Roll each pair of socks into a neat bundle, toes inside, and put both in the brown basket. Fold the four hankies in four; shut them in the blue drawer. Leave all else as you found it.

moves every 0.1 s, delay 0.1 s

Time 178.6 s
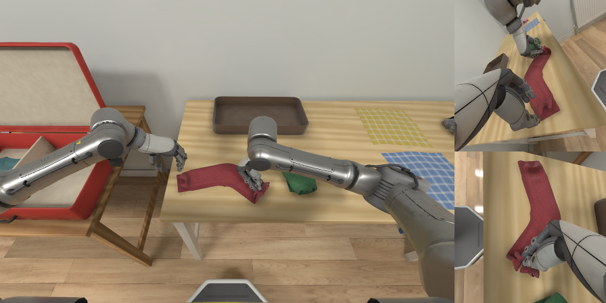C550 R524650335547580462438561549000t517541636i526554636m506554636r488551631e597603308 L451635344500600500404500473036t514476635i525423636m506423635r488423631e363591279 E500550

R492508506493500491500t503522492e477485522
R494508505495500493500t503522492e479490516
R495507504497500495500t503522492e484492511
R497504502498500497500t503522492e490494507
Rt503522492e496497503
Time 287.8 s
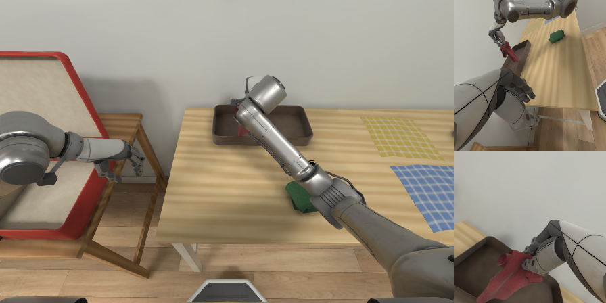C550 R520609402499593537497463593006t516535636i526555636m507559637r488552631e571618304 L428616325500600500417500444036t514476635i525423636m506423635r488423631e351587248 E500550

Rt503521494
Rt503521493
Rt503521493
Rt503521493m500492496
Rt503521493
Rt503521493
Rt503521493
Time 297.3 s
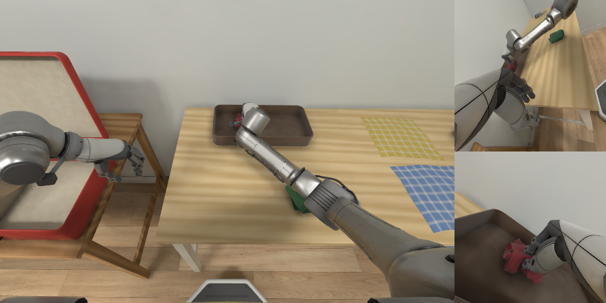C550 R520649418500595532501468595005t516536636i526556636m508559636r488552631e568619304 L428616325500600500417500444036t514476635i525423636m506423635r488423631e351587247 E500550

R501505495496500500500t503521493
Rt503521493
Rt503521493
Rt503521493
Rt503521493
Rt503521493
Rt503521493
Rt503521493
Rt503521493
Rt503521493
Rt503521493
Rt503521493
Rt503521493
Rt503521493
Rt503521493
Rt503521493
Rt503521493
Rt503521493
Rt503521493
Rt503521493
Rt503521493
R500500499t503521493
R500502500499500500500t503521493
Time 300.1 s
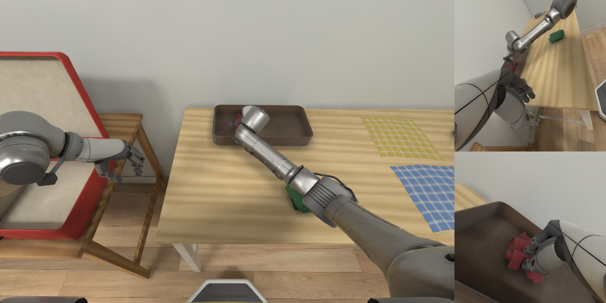C550 R520653418500597525501475597005t516535636i526555636m507558636r488552631e566618306 L428616325500600500417500444036t514476635i525423636m506423635r488423631e351587248 E500550

R501504500t503522494
Rt503522494
Rt503522493
Rt503522493
Rt503522493
Rt503522493
R501500500t503522493
Rt503522493
R501501499t503522493
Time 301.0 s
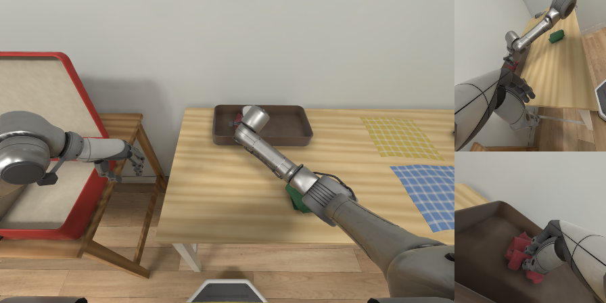C550 R520653418500597524501476597005t516535636i525555636m507558636r488552631e566618306 L428616325500600500417500444036t514476635i525423636m506423635r488423631e351587248 E500550

Rt503522493
Rt503522493
Rt503522493
R501499499t503522493
Rt503522493
Rt503522493
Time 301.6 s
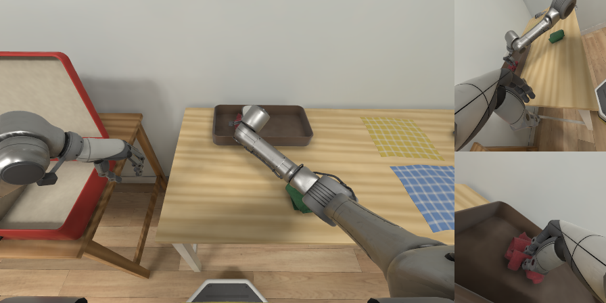C550 R520652418500597524501476597005t516535636i525555636m507558636r488552631e566618306 L428616325500600500417500444036t514476635i525423636m506423635r488423631e351587248 E500550

Rt503522493
R501499499t503522493
Rt503522493
Rt503522493
Rt503522493
Rt503522493
Rt502519494i498491497m499495498r500501501
Rt501509496i499501499m499503499r500510501
Rt499496498i500515501m499513500r500515501
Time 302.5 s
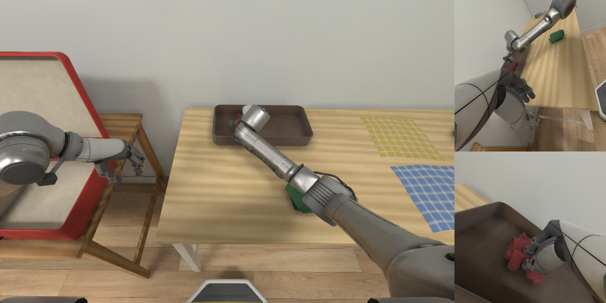C550 R520652418500597524501476597005t516536636i526555636m507558636r488553632e566618306 L428616325500600500417500444036t514476635i525423636m506423635r488423631e351587248 E500550

Rt499490498i500519499m499514499r500518500
Rt498488499i499521499m500516500r501511499
Ri499514498m500512500r500510499
Rt500498500i499505499m500509500
Ri500498500m500501500
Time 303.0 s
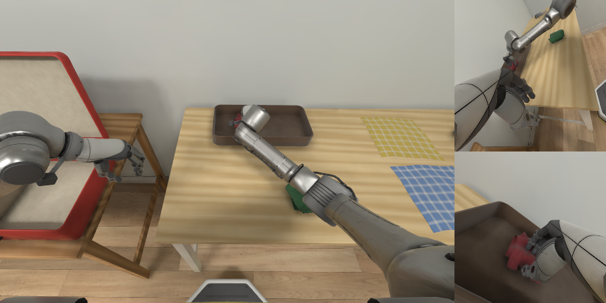C550 R520652418500597524501476597038t514525634i525579635m506578635r489574631e566618305 L428616325500600500417500444036t514476635i525423636m506423635r488423631e351587247 E500550

Rt501506500i500499501r500499500
Rt501511499i500497500m500496500
R501500499t501515497i500495499m500496499
R501503499t501513497i500494499m500496499
R501504499499501500500t500505499i500497500m500497500r500498500
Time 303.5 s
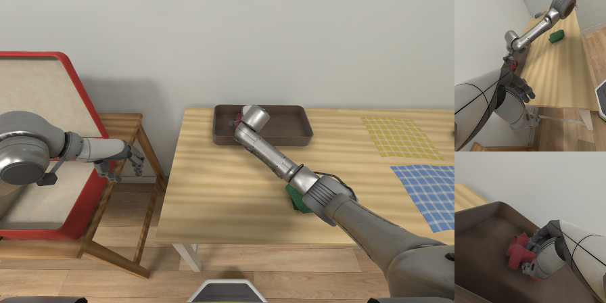C550 R520653418500597524501476597022t516537632i525575635m506576635r488574631e566618305 L428616325500600500417500444036t514476635i525423636m506423635r488423631e351587247 E500550

R501501499t499499501
R501498499499500500500t499496501i500501500r500498500
R502498499t499497501m500498500r500498500
R502498499499500500500t499497501r500498500
R501499499m500499500
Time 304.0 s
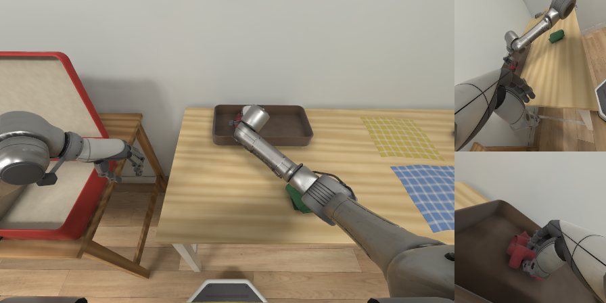C550 R520653418500597523501477597022t516536633i525575635m506574635r488571631e566617306 L428616325500600500417500444036t514476635i525423636m506423635r488423631e351587248 E500550

Rt499498501
Ri500501500
Rt500499500
Rt500499500r500499500
Ri500500501
R501496499t500498500i500501501m500501500r500501500
R501489499t499493500i500504500m500504500r500507501
R501481499t498486500i500508500m500509500r500513500
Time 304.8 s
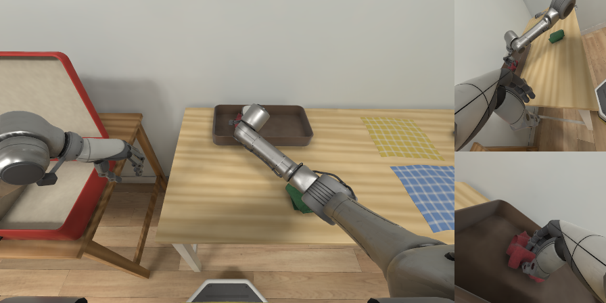C550 R520652418500598522501478598027t515532634i525576636m506575635r489570631e566617306 L428616325500600500417500444036t514476635i525423636m506423635r488423631e351587247 E500550

R501472498t498485500i500509500m500510500r500513500
R501466497501499500500r500510500
R503466495501496500500r500505500
R508468492501493500500
R514472488501492500500e526495500
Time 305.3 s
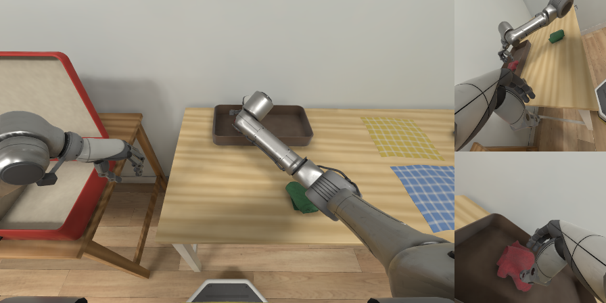C550 R521637416499597523497477597053t513516634i525585635m506585635r488586631e571614308 L428616325500600500417500444036t514476635i525423636m506423635r488423631e352587247 E500550

R519476484501491500500
R522478482501491501500
R524482481500491501500
R525487479500490500500
R525492477501489500500
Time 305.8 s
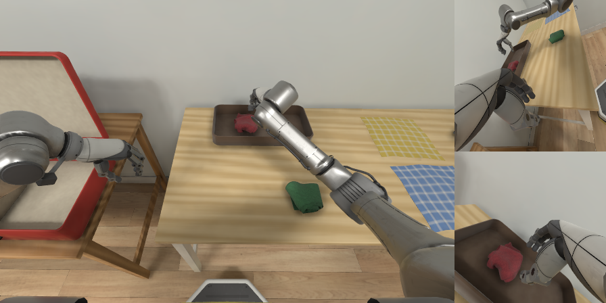C550 R531625408495597525481475595053t513516634i525585635m506586635r488586631e589613303 L428616325500600500417500444036t514476635i525423636m506423635r488423631e351587247 E500550

R526497476502487501500
R526499474501485502500
R525500473501484502500
R524500473501485502500
R523500473501485502500
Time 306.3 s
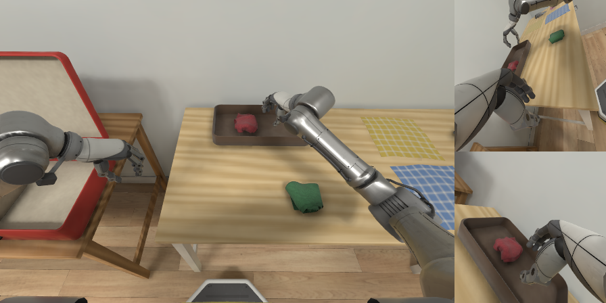C550 R544623394487596526457471586054t513516634i525585635m506586635r488586631e611611290 L428616325500600500417500444036t514476635i525423636m506423635r488423631e351587248 E500550

R522500473501485502500
R522500472501486503500
R522500472501487502500
R521500471501487502500
R520500471501486502500
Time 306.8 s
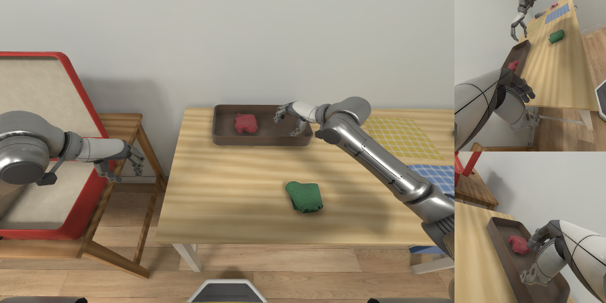C550 R555623380478594525437467571054t513516634i525585635m506586635r488586631e629602276 L428616325500600500417500444036t514476635i525423636m506423635r488423631e351587248 E500550

R520500471501487502500
R520500471501487502500
R519500471501487502500
R517499474501489502500
R513500479500492501500
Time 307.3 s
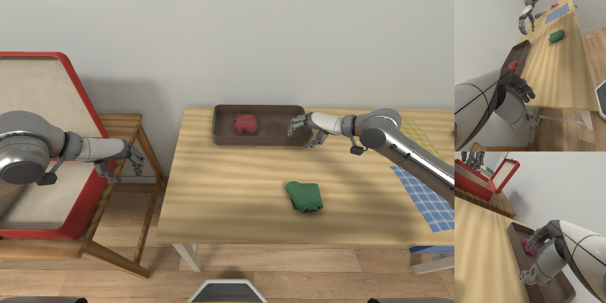C550 R564623364470593521423463552054t513516634i525585635m506586635r488586631e642590264 L428616325500600500417500444036t514476635i525423636m506423635r488423631e351587248 E500550

R508500486500495501500
R504500493500497500500
hold
hold
hold
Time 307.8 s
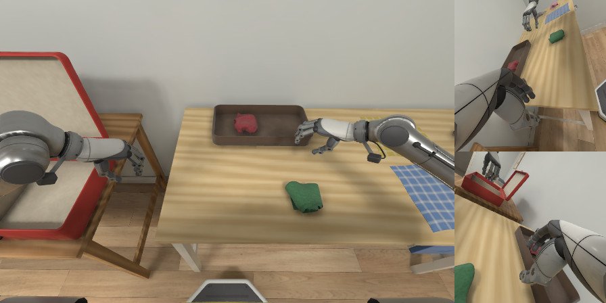C550 R567624359468593520420462547054t513516634i525585635m506586635r488586631e643588261 L428616325500600500417500444036t514476635i525423636m506423635r488423631e351587248 E500550

hold
hold
R499499499
hold
R499500499
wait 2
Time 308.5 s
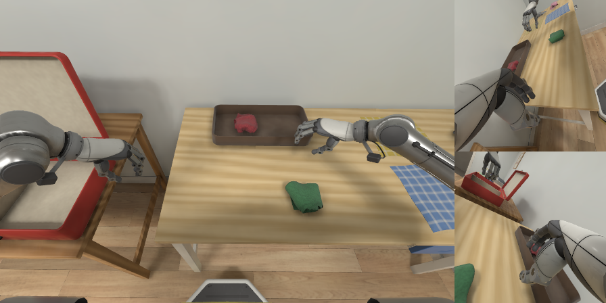C550 R567624359468593519420463547054t513516634i525585635m506586635r488586631e643588262 L428616325500600500417500444036t514476635i525423636m506423635r488423631e351587248 E500550

R501499495500499499500i500501500m500501500r500501500
R501499489499497498500t499496500i500505500m500504500r500504500
R501499483499494497500t499493500i500508500m500508500r500508500
R501500480499492497500t498490500i500510500m500510500r500510500
R502502478499492496500t498489500i500511500m500511500r500511500
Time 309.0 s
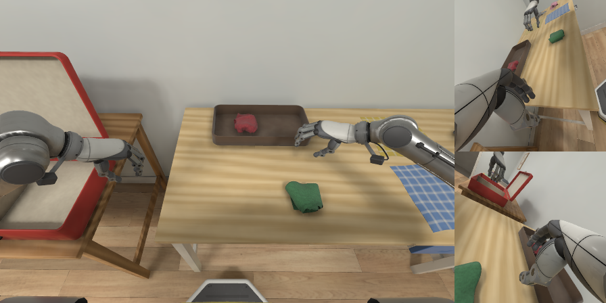C550 R567624354470594516416466542064t512511634i525592635m506591635r488592631e645586260 L428616325500600500417500444036t514476635i525423636m506423635r488423631e351587248 E500550

R502503478498492495500t498489500i500511500m500511500r500511500
R501503478498491495500t498489500i500511500m500511500r500511500
R501504479498490495500t498489499m500511500r500510500
R501506479498490495500t499491499i500505500m500509500r500509500
R501507479498490494500i500505499
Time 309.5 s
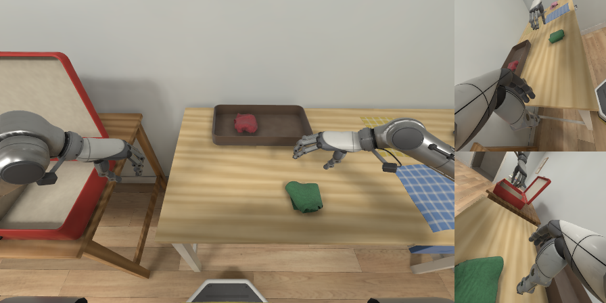C550 R568626343476597509407475528099t509493634i525608636m507609635r488609632e647581257 L428616325500600500417500444036t514476635i525423636m506423635r488423631e351587248 E500550

R501508480498490494500
R500509481498489494500
R500511482498488494500
R500512484498488494500
R499513486498488493500
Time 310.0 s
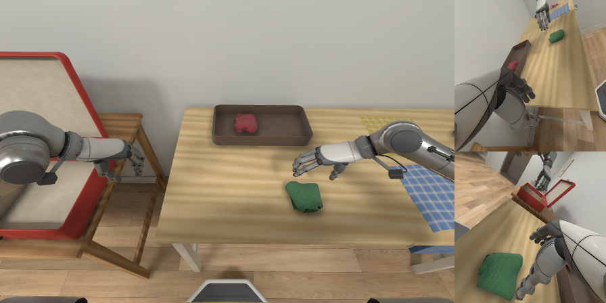C550 R569632332487599502401486508104t509490633i525612635m507612635r488613632e647580259 L428616325500600500417500444036t514476635i525423636m506423635r488423631e351587248 E500550

R499513487498489493500
R499516489499490494500
R499518491500490494500
R499515494500492495500
R499511496500495497500
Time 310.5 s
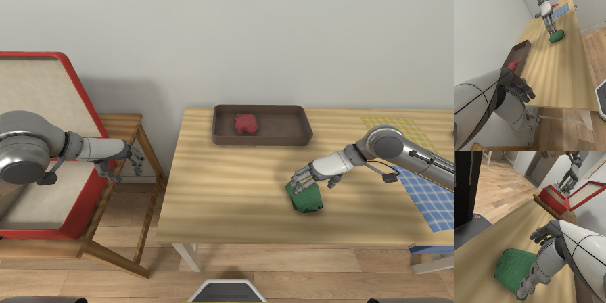C550 R569641326498600499401498489104t509490633i525612635m507613635r488613632e645583263 L428616325500600500417500444036t514476635i525423636m506423635r488423631e351587248 E500550

R500505498
hold
hold
R500502499501500500500
R500505499
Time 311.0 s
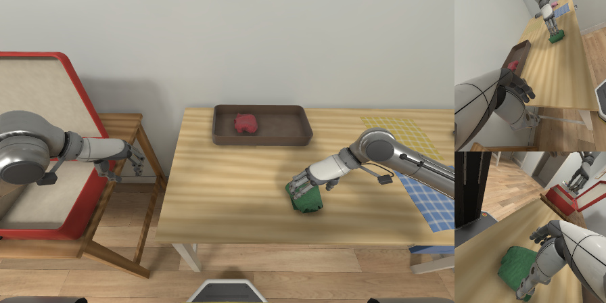C550 R569644326500600500401500486104t509490633i525612635m507613635r488613632e645584263 L428616325500600500417500444036t514476635i525423636m506423635r488423631e351587248 E500550

R500509499
R501511499
R501512499
R501512499
R501512499
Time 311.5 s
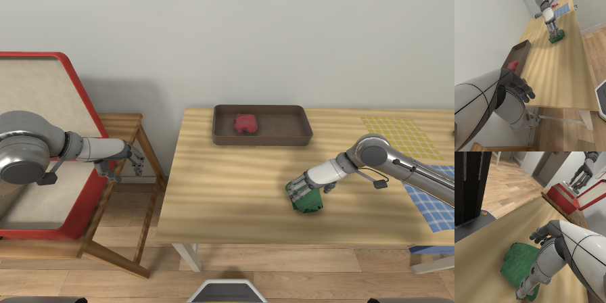C550 R569650326500600500401500486104t509490633i525612635m507613635r488613632e643588263 L428616325500600500417500444036t514476635i525423636m506423635r488423631e351587248 E500550

R500512499501499500500
R500512499
R501511499
R501509499
R500506499
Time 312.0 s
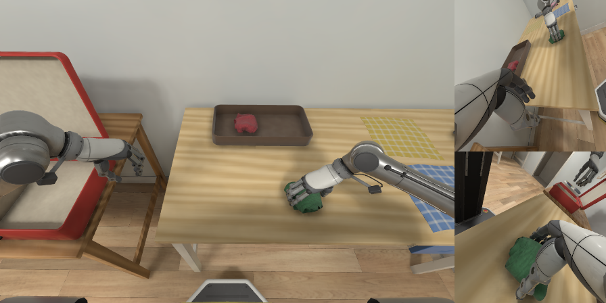C550 R570657326500600500401500485104t509490633i525612635m507613635r488613632e642591262 L428616325500600500417500444036t514476635i525423636m506423635r488423631e351587248 E500550

R500503499
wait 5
Rt501504501i500495501m500498500r500498500
Rt501508501i500491501m500495500r500494500
Rt502510501i500489501m500491500r500491500
Rt502510500i500489500m500490500r500490500
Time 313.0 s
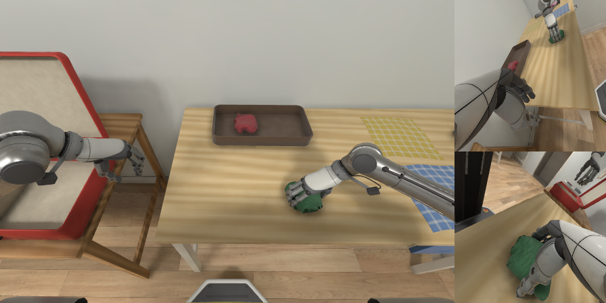C550 R570657326500600501401500485095t510496634i525605636m507609635r488609632e642591262 L428616325500600500417500444036t514476635i525423636m506423635r488423631e351587248 E500550

Rt502510500i500490500m500489500r500489500
Rt502510500i500489500m500489500r500489500
Rt502510500i500489500m500489500r500489500
Rt502511500i500489500m500489500r500489500
Rt502510500i500489500m500489500r500489500
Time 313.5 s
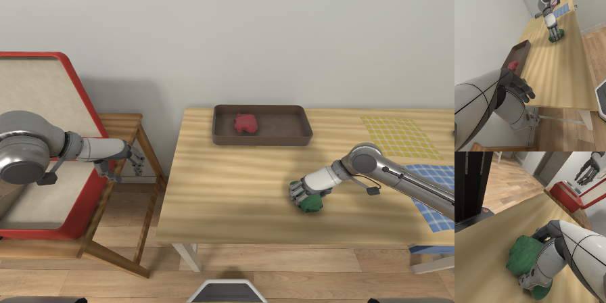C550 R570657326500600501401500485063t512511634i525588636m507592635r488592632e642591262 L428616325500600500417500444036t514476635i525423636m506423635r488423631e351587248 E500550

Rt502510500i500489500m500489500r500489500
Rt502509500i500489500m500489500r500489500
Rt502509500i500494500m500489500r500489500
Rt502510500i500494500m500495500r500494500
Rm500495500r500494500
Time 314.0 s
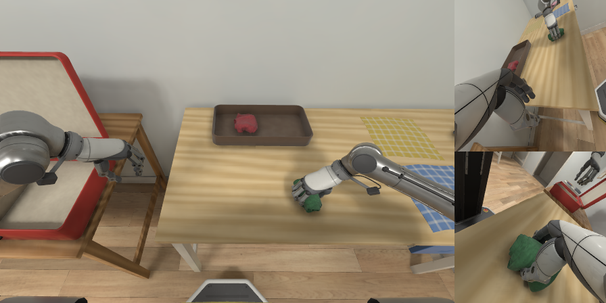C550 R570657326500600501401500485035t514523634i525574636m506575636r488576632e642591262 L428616325500600500417500444036t514476635i525423636m506423635r488423631e351587248 E500550

Rt501504500m500496500
Rt500501499i500497499m500499499r500496500
Rt501507498i499493498m500498499r500494499
Rt501513497i499491498m500497499r500493499
Rt501516497i499491498m500495499
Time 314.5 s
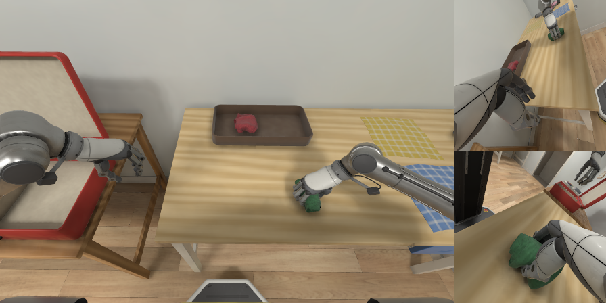C550 R570657326500600501401500485026t515528634i525569635m506572635r488569632e642591262 L428616325500600500417500444036t514476635i525423636m506423635r488423631e351587248 E500550

Rt501513497
Rt501511497i499494498r500497500
Rt500508498i499495499
Rt500505499i500496499m500499500r500497500
Rt500503500i500497500
Rt500502500i500498500r500497499
Rt500502500
Rt500502500r500497499
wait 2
Rt500503500r500497500
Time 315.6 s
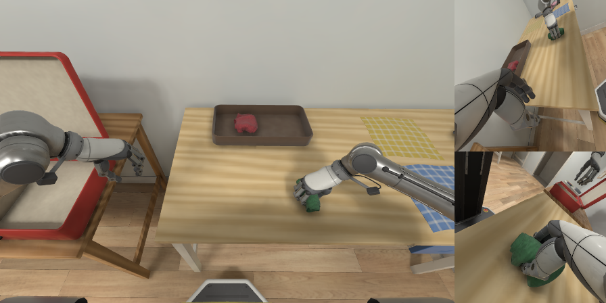C550 R570657326500600501401500485022t515529635i525567636m507569636r488563632e642591262 L428616325500600500417500444036t514476635i525423636m506423635r488423631e351587248 E500550

Ri500498500m500500501
hold
Rm500499500
Ri500497499r500497499
hold
Rm500499500
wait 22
R500497499
R500495499
R500493499
R500491499
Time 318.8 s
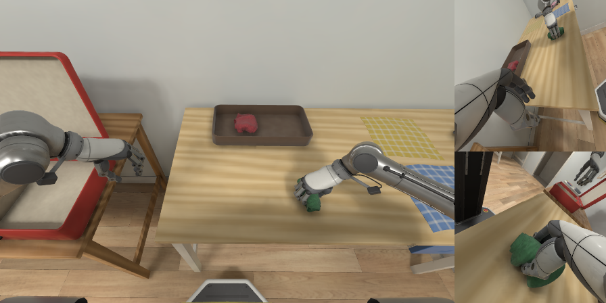C550 R570656326500600501401500485021t515529635i525566635m506568635r488562632e642590262 L428616325500600500417500444036t514476635i525423636m506423635r488423631e351587248 E500550

R500490499
R500489499
R500489500
R500489500
R500490499
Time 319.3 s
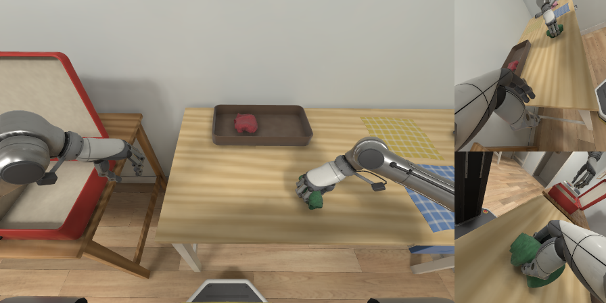C550 R570650326500600501401500485021t515529635i525566635m506568635r488562632e643588262 L428616325500600500417500444036t514476635i525423636m506423635r488423631e351587248 E500550

R500490499
R500490499499500500500
R500490499
R500492499
R500494499
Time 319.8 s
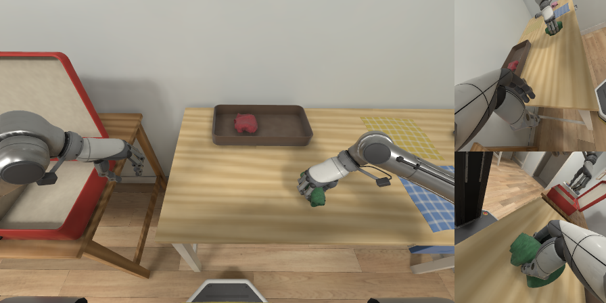C550 R570646326500600500401500485021t515529635i525566635m506568635r488562632e644585263 L428616325500600500417500444036t514476635i525423636m506423635r488423631e351587248 E500550

R500496499
hold
hold
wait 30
R500493502500502500500
R500486505500505500500
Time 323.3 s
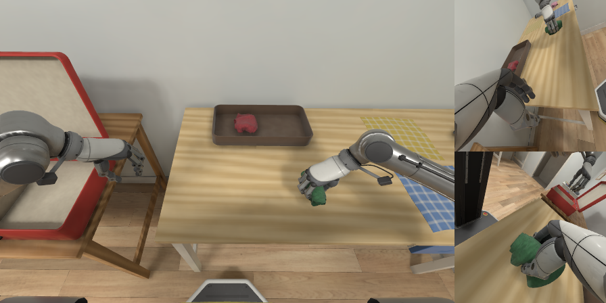C550 R570645326500600500401500485021t515529635i525566635m506568635r488562632e645584263 L428616325500600500417500444036t514476635i525423636m506423635r488423631e351587248 E500550

R499479508501507500500m500499500
R499475511501508500500
R499475514500510500500
R498479517500512501500
R497486519500513501500
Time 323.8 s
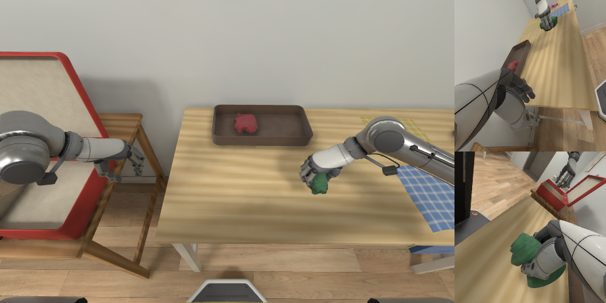C550 R569633333500600500400500501021t515529635i525566635m506567636r488562632e646580266 L428616325500600500417500444036t514476635i525423636m506423635r488423631e351587248 E500550

R497493519500513500500
R497497520500513500500
R497497521501513500500
R497497521501513500500
R496497521501513500500t501504499
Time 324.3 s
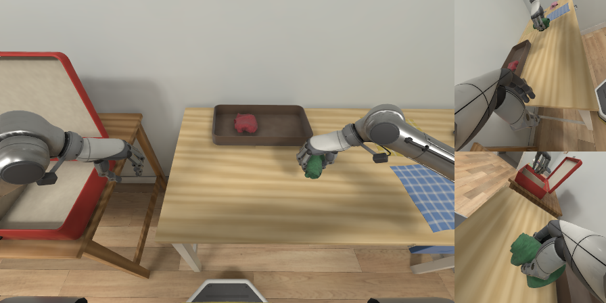C550 R568630344500600500403500525021t515529635i525566635m506567636r488562632e643582270 L428616325500600500417500444036t514476635i525423636m506423635r488423631e351587248 E500550

R496498522501513500500
R496498523501513500500
R496497524501513500500
R496498525500513499500
R496498525500513499500
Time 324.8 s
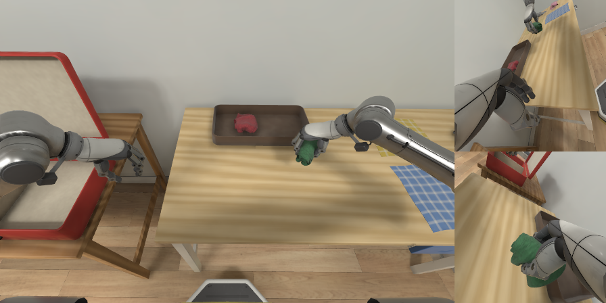C550 R565629357500600500412500548021t515529635i525566635m506567636r488562632e638586277 L428616325500600500417500444036t514476635i525423636m506423635r488423631e351587248 E500550

R496498525501514500500
R496498525501514500500
R495499525501513500500
R495499526501513500500
R496499526501513500500
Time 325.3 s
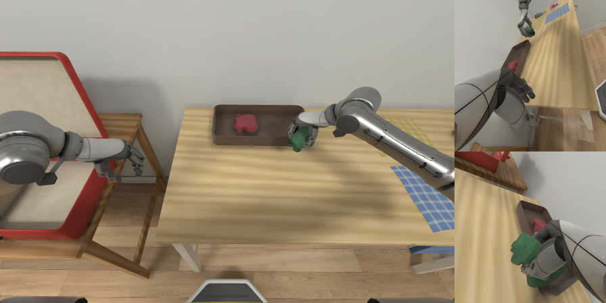C550 R563629372500600500427500569021t515530635i525566635m506567636r488562632e631591285 L428616325500600500417500444036t514476635i525423636m506423635r488423631e351587248 E500550

R496499526501513499500
R496500527501513499500
R496500528501512500500
R496501528501512500500
R496501529501512500500
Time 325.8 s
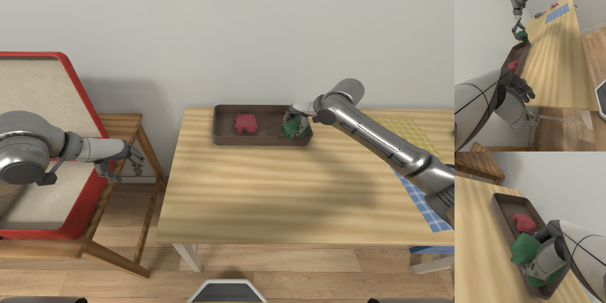C550 R561629387500600500446500584021t515530635i525566635m506567635r488562631e621594295 L428616325500600500417500444036t514476635i525423636m506423635r488423631e351587248 E500550

R496502529501511500500
R496503528500511499500
R496504528500511499500
R496505528501512500500
R497506527501513500500
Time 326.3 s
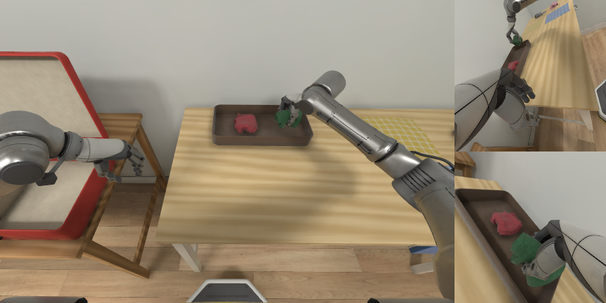C550 R558631404500600499465501594020t515530635i525565635m506567635r488562631e609596305 L428616325500600500417500444036t514476635i525423636m506423635r488423631e351587247 E500550

R498506525501513499500
R499507521501512499500
R500512517501510500500
R500518513501508500500
R500524510501506500500
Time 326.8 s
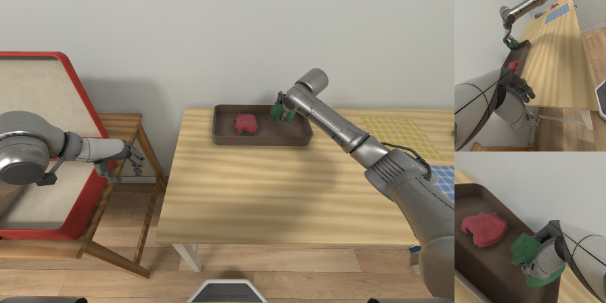C550 R557636415500600499485501599020t515530635i525565635m506567635r488562631e599597311 L428616325500600500417500444036t514476635i525423636m506423635r488423631e351587247 E500550

R501528507
R501529504501502499500
R501529503
R501523501501502500500
R501517499
